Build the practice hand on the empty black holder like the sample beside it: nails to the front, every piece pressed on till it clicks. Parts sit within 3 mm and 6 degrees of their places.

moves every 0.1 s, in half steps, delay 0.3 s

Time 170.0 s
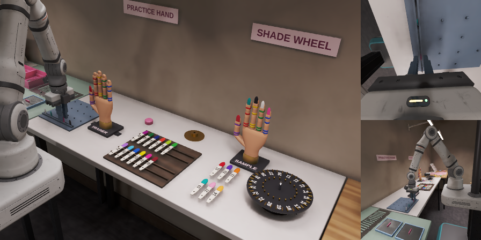C530 R380690570500600499557500582014e378550523

hold
R500494500
R500470500
R500440500
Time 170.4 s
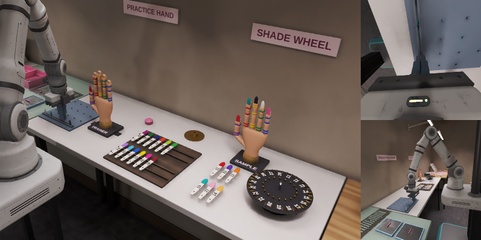C530 R380690570500600500557500582001e378550523

R506406499
R515382497
R531372491
R548376486
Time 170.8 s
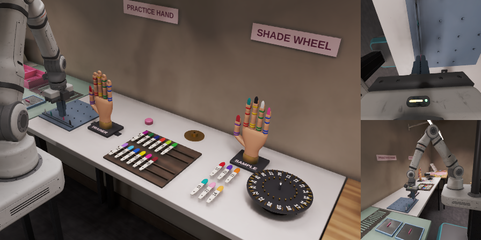C530 R380681570500600500557500582001e378545514

R565384484
R578390483
R586396481
R593404478
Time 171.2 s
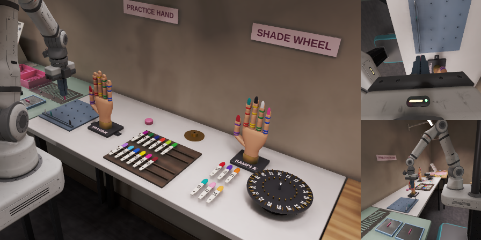C530 R388654568500600500557500582001e380536494

R602414476
R608426476
R615452475
R610480476
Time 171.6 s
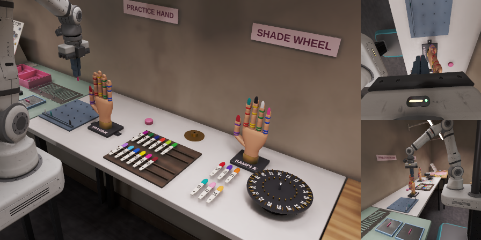C530 R406632564499600500557500582001e382533483

R580518483
R541542491
R515536499
hold
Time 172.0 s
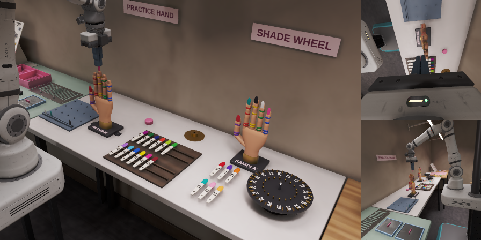C530 R429624559499600500557500582001e387534483

hold
R499500498
hold
R500500500
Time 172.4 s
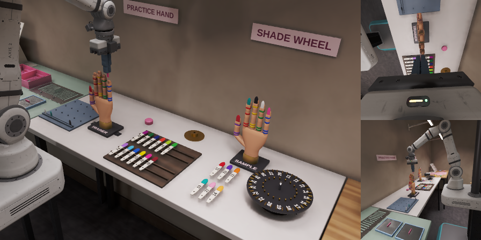C530 R433629558500600500557500582001e389534485

hold
hold
hold
R498508500
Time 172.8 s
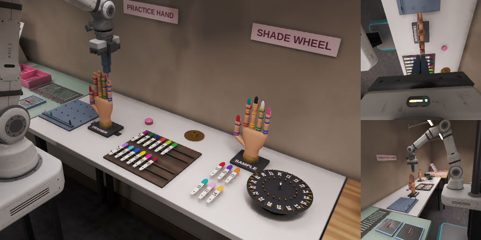C530 R432629558500600500557500582001e389534485

R498516500500502500500
R498522500
R500522500
R502518500
R501512502
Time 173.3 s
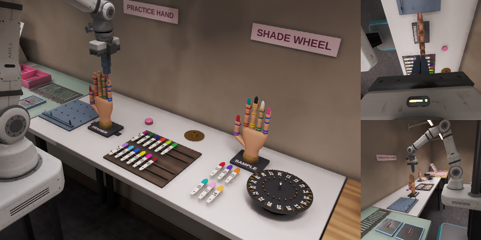C530 R432632558500600500558500582001e389534486

R501510502
R500512500
R500510500
R500506500
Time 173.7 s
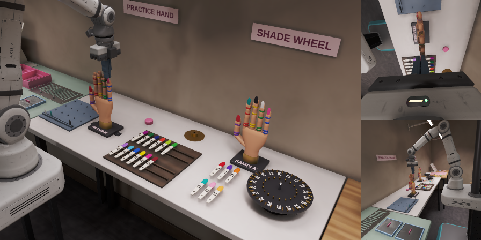C530 R432635559500600500558500582001e390535487

hold
hold
hold
R500506500
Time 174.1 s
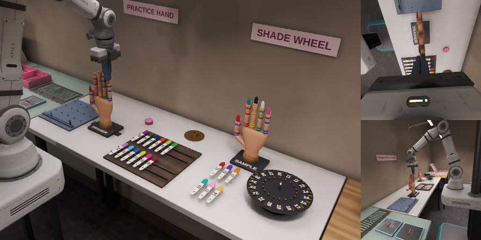C530 R432637558500600500558500582001e390535488

R500514500
R500518500
R500520500
R500522500
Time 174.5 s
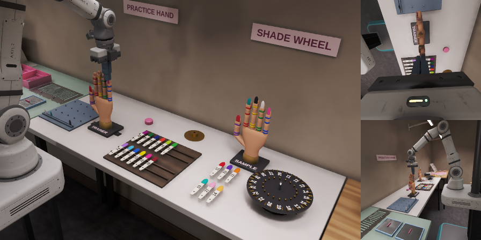C530 R432637558500600500558500582001e391535488

hold
R500512500
R500504500
R500502502
hold
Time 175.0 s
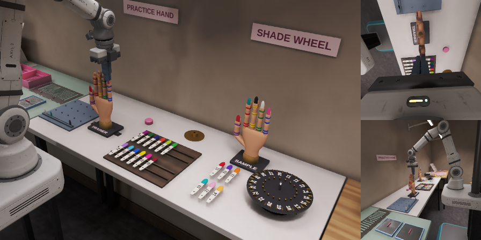C530 R432637558500600500558500582001e390535488

R500502500
hold
hold
R500502500500500500513
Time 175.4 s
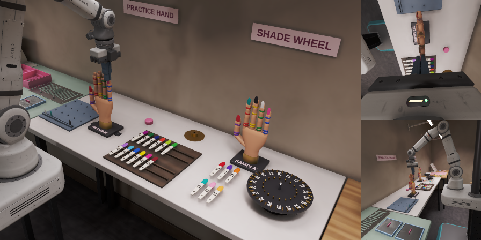C530 R432637558500600500558500582001e390535488

hold
hold
hold
R498484501
R493456503
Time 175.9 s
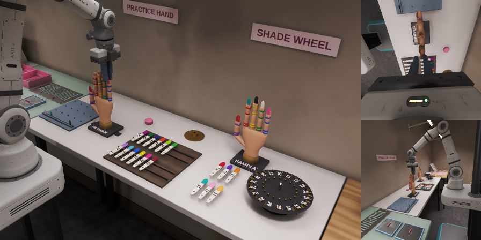C530 R432638558500600500558500582014e391535488

R471438512
R435442524
R403472537
R387516544500500500500
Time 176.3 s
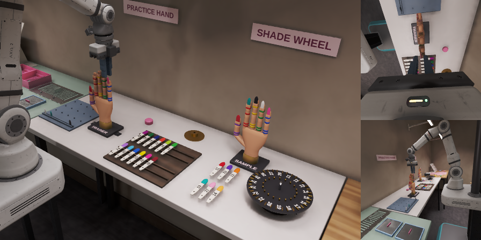C530 R430630559500600500558500582014e388534485

R387550546
R389568544
R394578541
R396584540
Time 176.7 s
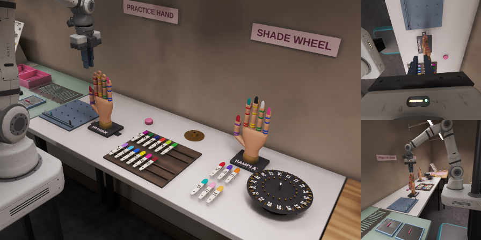C530 R407631568501600500558500582014e383534487

R399588538
R401592537
R405594538
R408598536
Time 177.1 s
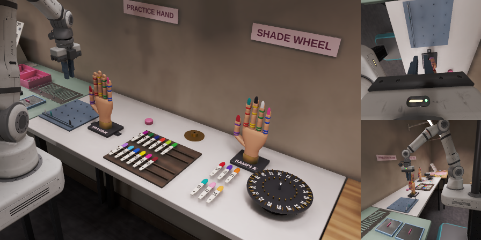C530 R385648576501600499558500582014e379538499

R412600535
R416600534501498502500
R430590527
R453572518
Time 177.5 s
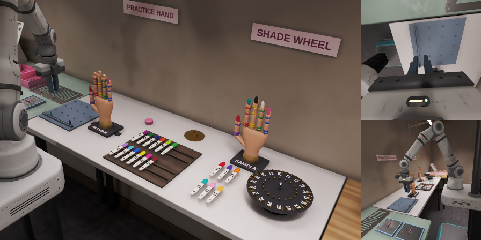C530 R365668583501600499558500582014e371546516

R475544511
R491520504
hold
hold
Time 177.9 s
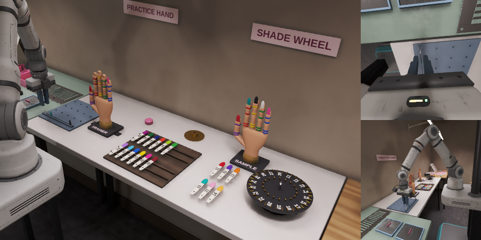C530 R354683588500600499557500582014e365555528

hold
hold
hold
hold
R500516500
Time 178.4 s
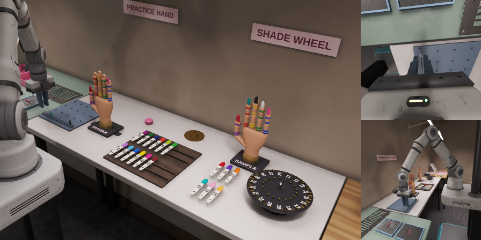C530 R354684588500600500557500582014e365555528

R500532498
R500530498
R500516500500500500486
R498506500
hold
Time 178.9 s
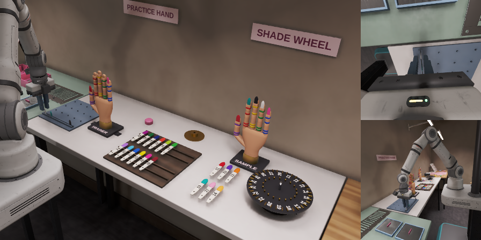C530 R354689588500600500557500582014e365557531

hold
R502496499
R504478499
R511454496
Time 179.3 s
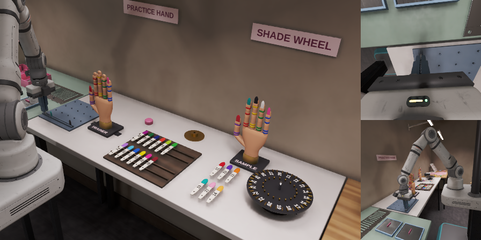C530 R354690588500600500557500582001e364558531

R536426488
R561408477
R577400470
R583402470
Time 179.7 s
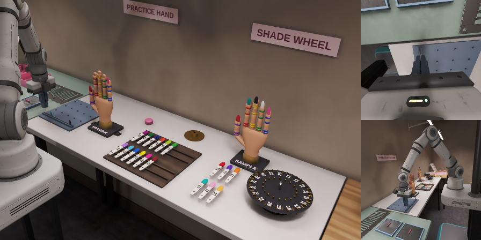C530 R357681587500600500557500582001e367552525

R587404469
R590406467
R592406468
R592408468
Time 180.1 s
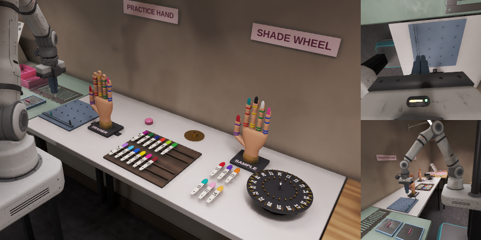C530 R375659580499600500557500582001e376542509

R594412466
R596414465
R601416464499500498500
R603422464
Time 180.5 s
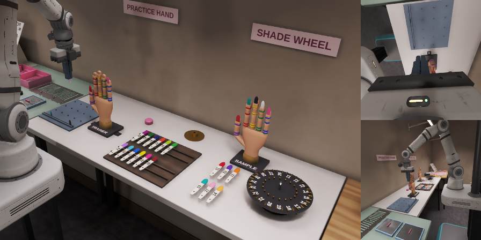C530 R394640574499600500557500582001e381536493

R607436463
R603456464
R576494474
R544524486
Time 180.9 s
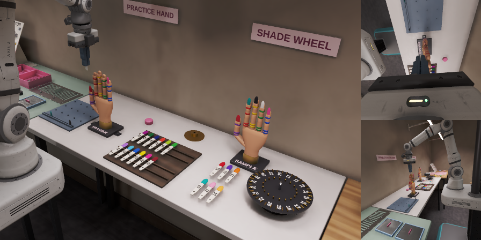C530 R419622565499600500557500582001e384534484

R520526494
hold
R500502500
hold
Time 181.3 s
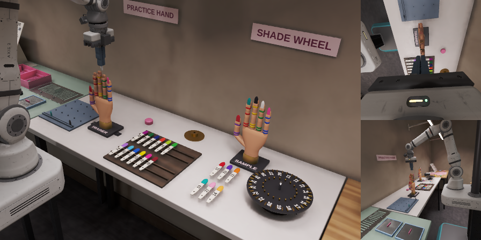C530 R427625562500600500557500582001e387534485

hold
hold
hold
R499508498
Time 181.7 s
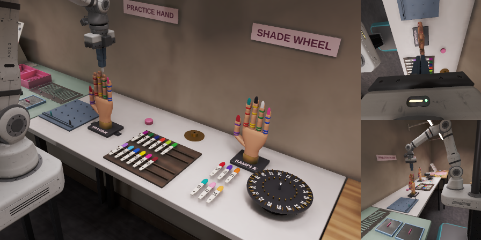C530 R427625562500600500557500582001e387534485

R497516495500502500500
R499522498
R500522500
R502518500
R502512500
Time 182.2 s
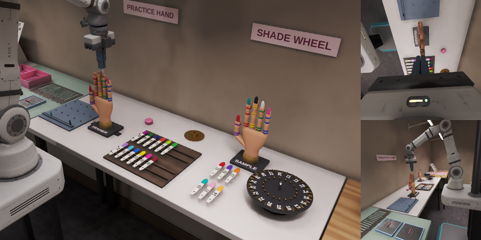C530 R427627561500600500558500582001e387534485

R500510500
R500510502
R500508500
R500506500
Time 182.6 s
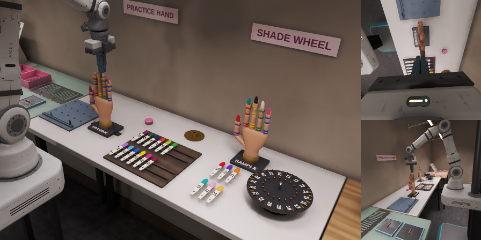C530 R427631562500600500558500582001e388534487

hold
hold
R500508500
R500514500
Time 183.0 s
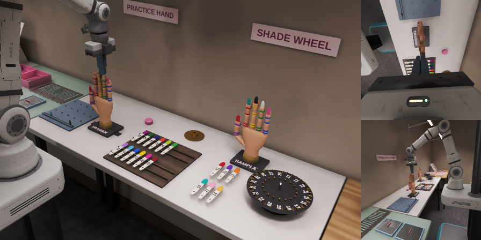C530 R427633562500600500558500582001e388535487

R500518500
R500522500
hold
hold
